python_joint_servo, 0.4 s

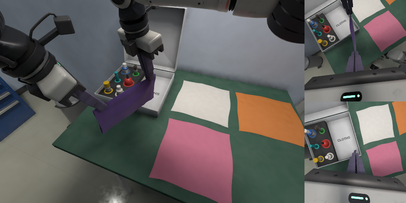R joints 113 2 -105 65 103 -92 -70, 548 -34 199, 17 -19 -97, -76 -64 0, 2. L joints 117 53 -100 125 -79 67 22, 420 118 200, 27 -32 -91, -76 -64 0, 2. Torso joints 312. Base. Head -5 46. Camera 150 -7 482, 69 -6 -72, -9 -100 0
right.servo_j([1.975, 0.037, -1.839, 1.143, 1.796, -1.609, -1.230])
right.gripper.move(0.002)
left.servo_j([2.045, 0.925, -1.750, 2.177, -1.383, 1.173, 0.389])
left.gripper.move(0.002)
torso.move(0.312)
base.move(0.000, 0.000, 0.000)
head.move(-0.089, 0.802)

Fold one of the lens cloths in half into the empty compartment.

right.servo_j([1.975, 0.043, -1.838, 1.150, 1.795, -1.607, -1.229])
right.gripper.move(0.003)
left.servo_j([2.045, 0.919, -1.750, 2.175, -1.383, 1.174, 0.394])
left.gripper.move(0.003)
base.move(0.000, 0.000, 0.133)
head.move(-0.087, 0.802)
